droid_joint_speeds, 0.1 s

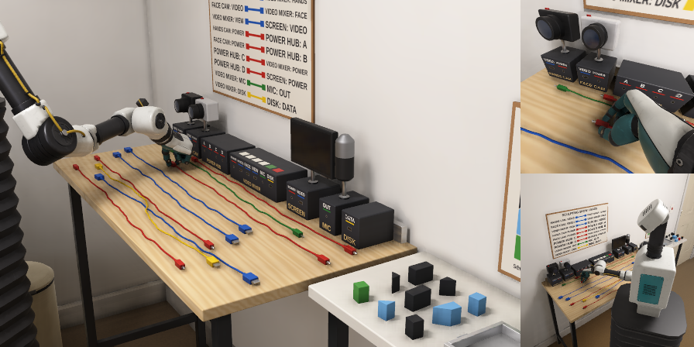R joints 2 27 90 24 -46 47, 504 -382 15, 29 40 -87, 81 -59 0, 2, tips 15 34 125, 16 59 126, 6 43 74, -10 40 66, -22 39 60. Torso joints 415. Base. Camera -1143 -1429 600, 86 40 -31, 41 -91 -3

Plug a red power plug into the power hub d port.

[0.00, 0.00, 0.00, 0.00, 0.00, 0.00, 1.00, 0.007, 0.051, -0.022, 0.011, -0.043, -0.018, 0.001, 0.001, -0.020, 0.000, 0.000, -0.020, 0.000, 0.003, -0.017, 0.000, 0.000, 0.000, 0.00]
